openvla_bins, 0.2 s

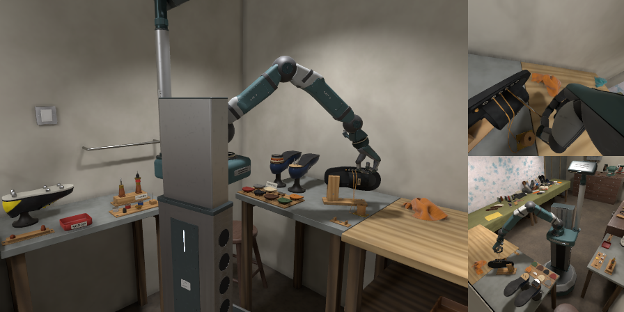R 560 80 1275, -16 94 30, 98 18 -6, 0, tips 18 38 106, 19 50 108, 7 44 66. Base. Camera 495, 0 -98 -19

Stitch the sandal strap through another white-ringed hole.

124 124 106 123 130 129 1 128 128 128 128 128 128 128 128 128 128 128 128
